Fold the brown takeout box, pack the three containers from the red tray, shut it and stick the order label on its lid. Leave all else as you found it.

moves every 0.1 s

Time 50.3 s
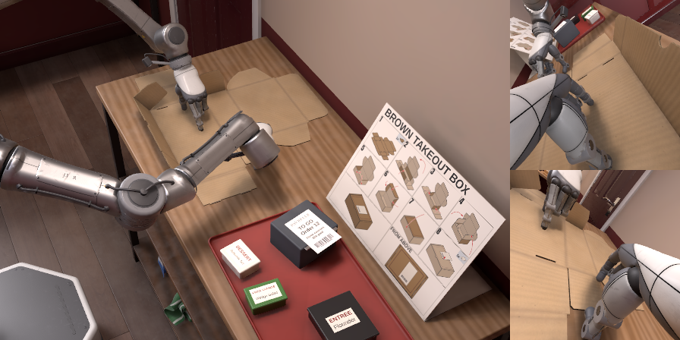C544 R498827606501595531501469595031t514518622i516582624m507547580r489544571e434775511 L452826644501600500445501584061t510502633i516396636m507453580r489456571e369729683

L498520500i500501500
L498521501
Lt500499501
hold
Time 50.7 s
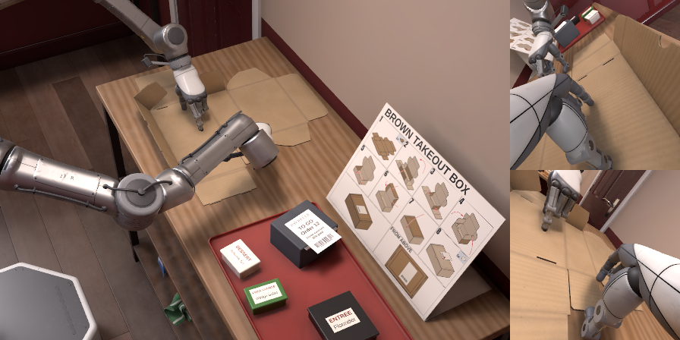C544 R498826606501595531501469595030t514519622i516582624m507547580r489544571e434775512 L452826643501600500445501584061t510503633i516397635m507453580r489456571e370730683

hold
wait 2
R502501501 Lt500498501i500499500
R503502502 L497521502500501501500
Lt500497500
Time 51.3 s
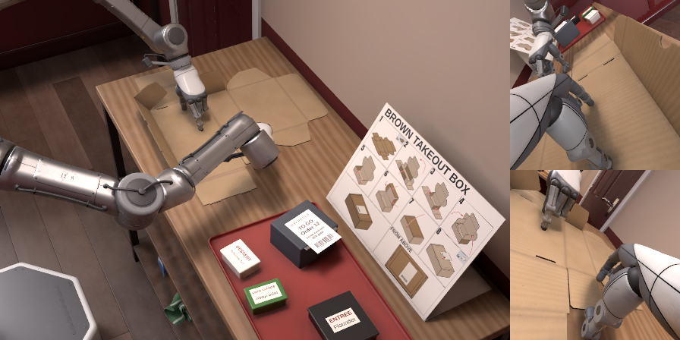C544 R499827606501595531501469595030t514519622i516582624m507547580r489544571e434775512 L452826643501600500445501584061t510503634i516397636m507453580r489456571e370730682

Lt500498500i501501500
Lt500492501i501509501m500500498r500500498
Lt500484502i501516502m500500496r500500497
Lt500488501i500511501r500500497
